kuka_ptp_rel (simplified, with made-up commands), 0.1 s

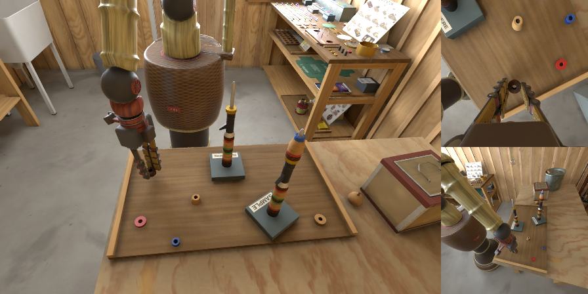R joints -4 31 20 100 9 28 -84, 591 57 73, 1 7 -100, 98 -18 0, 30. Torso joints 265. Camera 1018 332 622, -72 -10 -69, -18 98 4

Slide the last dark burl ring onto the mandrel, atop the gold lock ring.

PTP_REL {A1 -0.96, A2 -2.21, A3 -0.55, A4 1.13, A5 -0.38, A6 1.57, A7 1.40}
GRIP(25.6)
